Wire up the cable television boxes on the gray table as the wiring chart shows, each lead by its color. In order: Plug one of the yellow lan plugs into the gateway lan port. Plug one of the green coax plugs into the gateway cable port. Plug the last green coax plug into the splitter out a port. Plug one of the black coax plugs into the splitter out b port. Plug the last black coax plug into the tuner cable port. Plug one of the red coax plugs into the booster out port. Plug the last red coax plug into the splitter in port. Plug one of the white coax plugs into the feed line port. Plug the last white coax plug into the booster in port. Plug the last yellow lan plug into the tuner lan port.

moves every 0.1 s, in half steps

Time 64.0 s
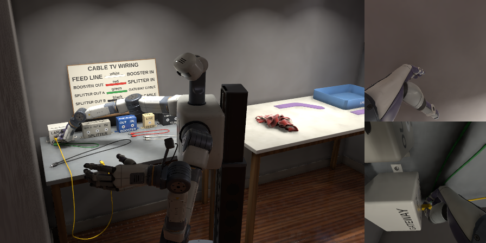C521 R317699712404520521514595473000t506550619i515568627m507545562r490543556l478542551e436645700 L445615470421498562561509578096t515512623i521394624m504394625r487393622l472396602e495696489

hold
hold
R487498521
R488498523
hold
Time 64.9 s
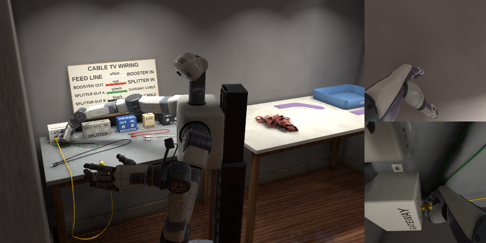C521 R317699712404521521514595473000t506550619i515568627m507545562r490543556l478542551e436645700 L445615470421498562561509578096t515512623i521394624m504394625r487393622l472396602e495696489

hold
hold
R495502512t510519490i507460483
R500506500t504507497i502485497
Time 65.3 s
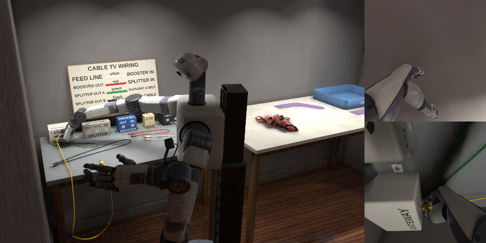C521 R317699712404520521514595473000t506550619i515568627m507545562r490543556l478542551e437645700 L445615470421498562561509578096t515512623i521394624m504394625r487393622l472396602e495696489

R499506498t500499500i500501500
R498504501t500499500i499505500
R502506496t500499499i499505499e499490503
R507512489
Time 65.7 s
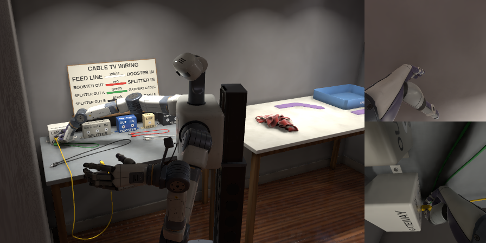C521 R318699712404519523513596473000t505546620i515570627m507545562r490543556l478542551e437644702 L444614470421499562561509578096t515512623i521394624m504394625r487393622l472396602e495696489

R508512486i500499500
R506512487
R504510491t501505498i500499501
Rt501507497
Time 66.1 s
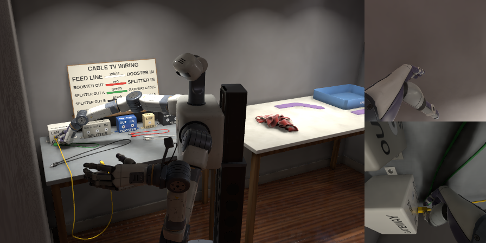C521 R319701709404518523512596474002t505540621i515568627m507545562r490543556l478542551e438642703 L444614470421499562561509578096t515512623i521394624m504394625r487393622l472396602e495696489

Rt501509497
Rt501510496i500501500
Rt501511496i500502500
Rt504496500i500506499m500499504r500499502l500499503
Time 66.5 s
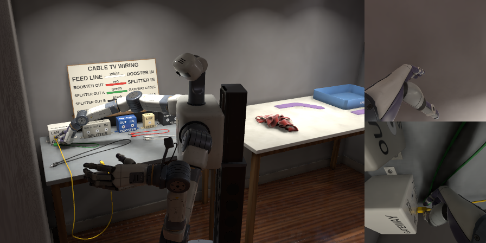C521 R319701709404518523512596474001t505541621i515569627m507545562r490543556l478542551e438642703 L444614470421499562561509578096t515512623i521394624m504394625r487393622l472396602e495696489

R501504497t508490502i501505499r500498506
Rt510486503m500499509l501498506
R498502501t510486503i500505500m500499507r500499503l500499504
Rt503492502m499500506r500500502l500500503
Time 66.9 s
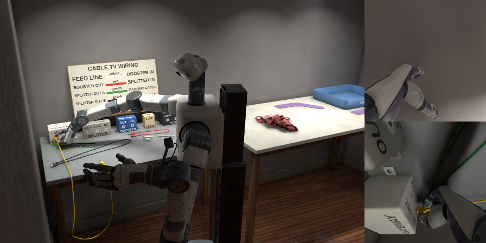C521 R319701709404519523513596474013t515528623i516568625m507544570r490541562l478540556e438642703 L444615470421499562561509578096t515512623i521394624m504394625r487393622l472396602e495696489

Rr500500502l500500502
Rm500500502
Ri499504500m500500502r500500502
Rr500500502l500500501
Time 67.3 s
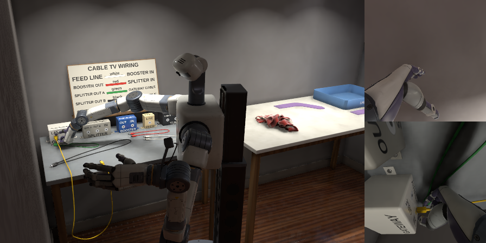C521 R319701709404519523513596474017t515524624i516569625m506543573r490541564l478540558e438642703 L444615470421499562561509578096t515512623i521394624m504394625r487393622l472396602e495696489

Rt500505500i499499501r500500502l501499502
R500506500
Ri500497501
R498504501t499504500i500495500
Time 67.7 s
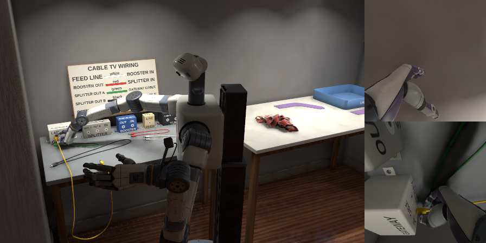C521 R319701709404519523513596474011t516529624i515566626m506543574r490541566l479539560e438642703 L444615470421499562561509578096t515512623i521394624m504394625r487393622l472396602e495696489

Rt499504500i500495500
Ri500494500
Ri500494500
Rt500499500i501494500
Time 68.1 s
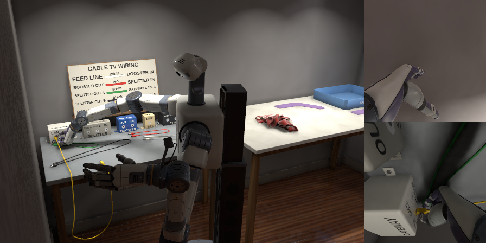C521 R319701709404519523513596474005t515532625i516560626m506544574r490541566l479539560e438643703 L444614470421499562561509578096t515512623i521394624m504394625r487393622l472396602e495696489

Ri501494500
Rt501505499i501494498
Rt501515496i502486495m500500497r500500498l500500498
Rt502519494i503483492r500500497
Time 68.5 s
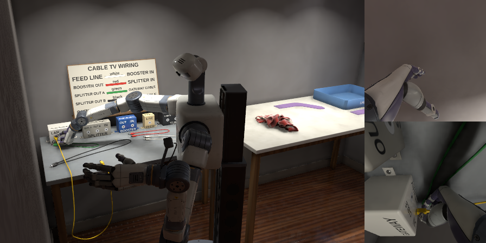C521 R319702709404519523513596474003t515532624i516556626m506544574r490541565l479539559e438643703 L444615470421499562561509578096t515512623i521394624m504394625r487393622l472396602e495696489

Ri503483493m500500497l501500497
Rt502515496i503486495m500500497r500500497l501501497
Rt502511497i502489496m500500497r500500497
Rm500500497l500500498
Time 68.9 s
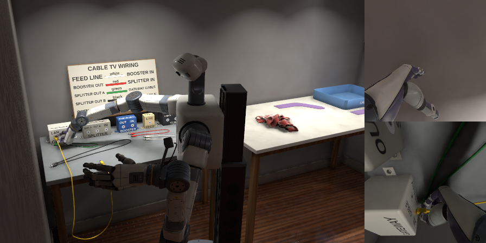C521 R319701709404519523513596474002t515533624i517556626m506544570r490540562l479540556e438643703 L444614470421499562561509578096t515512623i521394624m504394625r487393622l472396602e495696489

Rt501511497m500500497r500500497l500500498
Rm500500497l500500498
hold
Rm500500497r500501498l500501498
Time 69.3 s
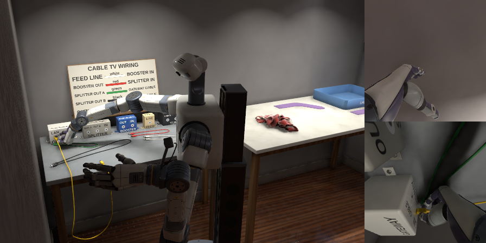C521 R319701709404519523513596474002t515533624i516556626m506544566r490540559l479540553e438643703 L444615470421499562561509578096t515512623i521394624m504394625r487393622l472396602e495696489

Rt501513496i502488495m500500497
R499500503t502517494i503484493
R497500506t502518494i503483493m500501498r499501499l500501499
R496500509r499501499
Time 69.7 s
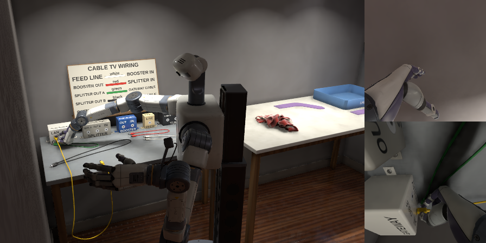C521 R319701709404519522513596474002t514534624i518557625m506545563r490542557l478541552e438643703 L444615470421499562561509578096t515512623i521394624m504394625r487393622l472396602e495696489

R495498512t502520493i502479491l500501499
R495498515t503523491i503475489r500501499
R495500515t505525490i503471486
R495500515t506527488i502468483r500501499
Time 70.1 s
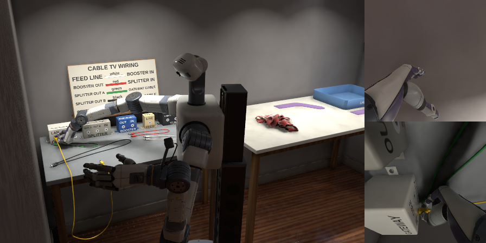C521 R319701710404519522513596474000t511537623i517557626m506545563r490543556l478542551e437644702 L444615470421498562561509578096t515512623i521394624m504394625r487393622l472396602e495696489

R493500516t509530486i506465480
Rt510531485i507463479
Ri507463478
Ri507464479
hold
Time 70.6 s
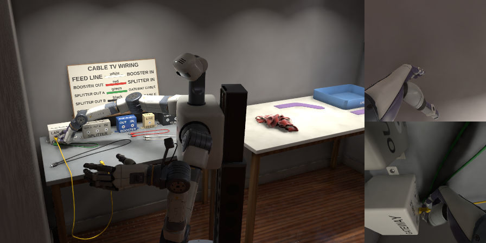C521 R318701710404519522513596474000t511537623i516558626m506545563r490543556l478542551e437644702 L444615470421498562561509578096t515512623i521394624m504394625r487393622l472396602e495696489

hold
Rt511533483i508461476
R493500516t512534482i509460474
R491500517i509459474
R492500518t512534482
R492498518i509460475
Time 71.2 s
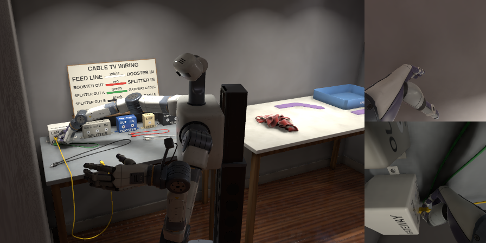C521 R318701711404519522513596474000t511538623i516558626m506545563r490543556l478542551e437644701 L445615470421498562561509578096t515512623i521394624m504394625r487393622l472396602e495696489

R491498521
R491500521
R490500522t509535481
hold
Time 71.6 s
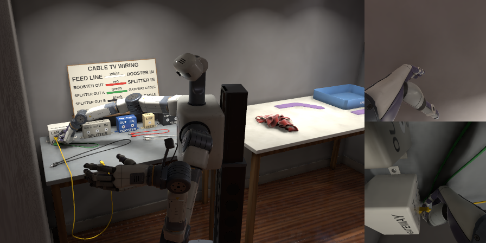C521 R318701711404520522513595474000t510539622i516559626m506545563r490543556l478542551e437645701 L445615470421498562561509578096t515512623i521394624m504394625r487393622l472396602e495696489

hold
R492500518
hold
hold
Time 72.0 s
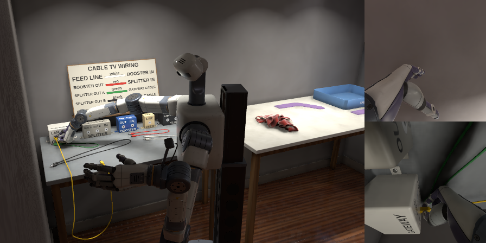C521 R318700712404519522513595473000t508541621i515560626m506545563r490543556l478542551e437645701 L445615470421498562561509578096t515512623i521394624m504394625r487393622l472396602e495696489

R495502507
R501502497
R502502496
R502502496
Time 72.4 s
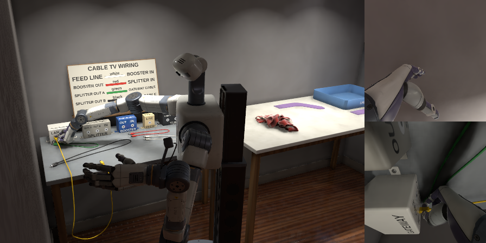C521 R318701711404519522513596473000t509540622i516559626m506545563r490543556l478542551e437643702 L444615470421499562561509578096t515512623i521394624m504394625r487393622l472396602e495696489

R502502496
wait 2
Rt507526488i506467484
Rt503509497i502488496
Rt500499500i500501500
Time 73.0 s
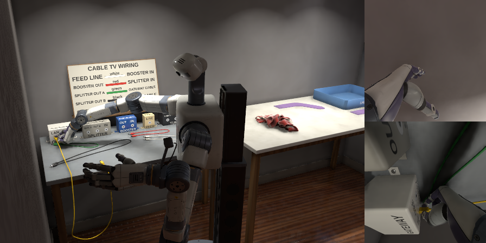C521 R318701711404519523512596474000t510539622i516559626m506545563r490543556l478542551e438643702 L444615470421499562561509578096t515512623i521394624m504394625r487393622l472396602e495696489

Rt500498500i499504500
Rt500496500i499505500
Rt503492501i499507499m500499505r500498504l501498502
Rt505491501i499505499m500499504r500499504l501497503
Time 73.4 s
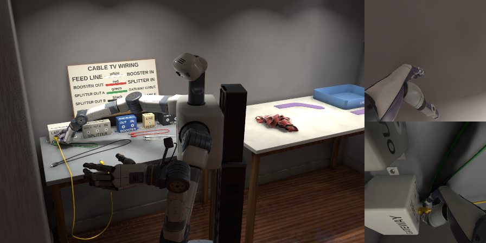C521 R318701710404519523513596474004t510535623i516563626m506545563r490543556l478542551e438643702 L444615470421499562561509578096t515512623i521394624m504394625r487393622l472396602e495696489

Rt504494501i499502499m500499508r500498507l501498506
Rm500500504l500499503
Rt501500501m500501504r500500504l500500502
R502500499i500499500m500500502r500500502l500500502
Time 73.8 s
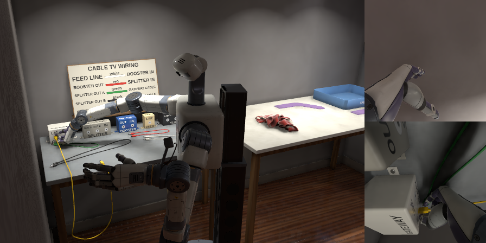C521 R318701711404519523513596474013t514528624i515567625m506544570r490541563l479539556e438643702 L444615470421499562561509578096t515512623i521394624m504394625r487393622l472396602e495696489

R511496496m500500502r500500502
R523488491m500500502r500500502
R538474485m500500502r500500502l500500502
R548460479m500500502
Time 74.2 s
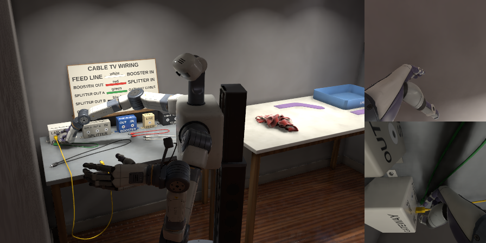C521 R323698709404519523513596474012t514528625i515566625m507544572r490541566l478539558e441639708 L444615470421499562561509578096t515512623i521394624m504394625r487393622l472396602e495696489

R546442476
R535434473
R524438474
R518452478
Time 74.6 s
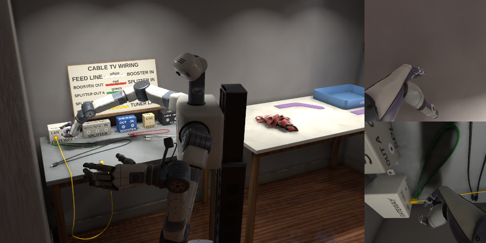C521 R331686703404519523513596474012t515528625i515566625m507544574r490541566l478539559e448630716 L444615470421499562561509578096t515512623i521394624m504394625r487393622l472396602e495696489

R512468481
R511482487
hold
R502498499
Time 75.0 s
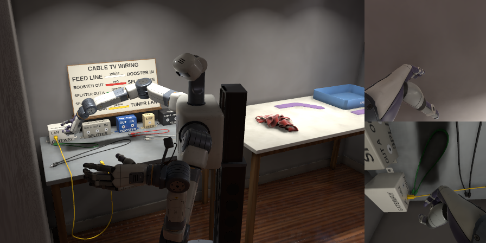C521 R333681700404519523513596474012t515528625i515566625m507544574r490541566l478539559e449627717 L444615470421499562561509578096t515512623i521394624m504394625r487393622l472396602e495696489

R500500500
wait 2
Rt501499500i500502501
Rt500490501i499512502
Rt500476502i499525502
Rt500466499i500533498
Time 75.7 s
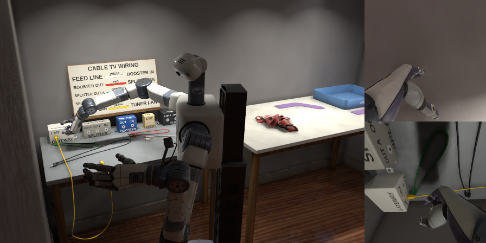C521 R333681700404519523513596474027t515519626i514578628m507544574r490541566l478539559e449627717 L444615470421499562561509578096t515512623i521394624m504394625r487393622l472396602e495696489

Rt500469497i501527496
hold
hold
hold
